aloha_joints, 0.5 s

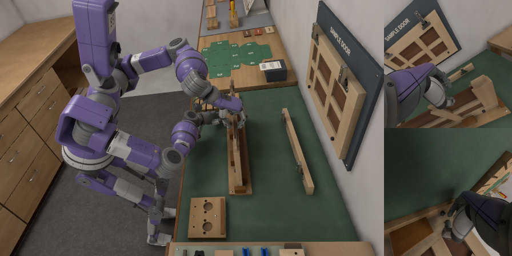R joints 80 7 -90 91 -11 -53 -39, 551 157 43, 99 0 -11, -6 83 -55, 3, tips 18 34 106, 18 60 108, 6 43 74, -10 40 66. L joints 132 0 -90 79 63 -87 83, 574 -121 264, 4 0 -100, -100 -6 -4, 22, tips 15 -28 124, 24 -65 125, 7 -65 125, -10 -40 66. Torso joints 389. Base. Camera 592 -816 908, -18 72 -67, 98 7 -19
[2.295, 0.005, -1.570, 1.384, 1.094, -1.519, 1.448, 0.23, 0.015, -0.028, 0.124, 0.024, -0.065, 0.125, 0.007, -0.065, 0.125, -0.010, -0.040, 0.066, 1.394, 0.129, -1.564, 1.584, -0.197, -0.931, -0.679, 0.03, 0.018, 0.034, 0.106, 0.018, 0.060, 0.108, 0.006, 0.043, 0.074, -0.010, 0.040, 0.066, 0.389, 0.000, 0.000, 0.000]

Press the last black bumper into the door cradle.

[2.296, 0.005, -1.570, 1.384, 1.094, -1.519, 1.448, 0.23, 0.015, -0.028, 0.124, 0.024, -0.065, 0.125, 0.007, -0.065, 0.125, -0.010, -0.040, 0.066, 1.390, 0.130, -1.565, 1.589, -0.202, -0.937, -0.678, 0.00, 0.018, 0.038, 0.106, 0.019, 0.052, 0.108, 0.006, 0.043, 0.074, -0.010, 0.041, 0.066, 0.389, 0.000, 0.000, 0.000]
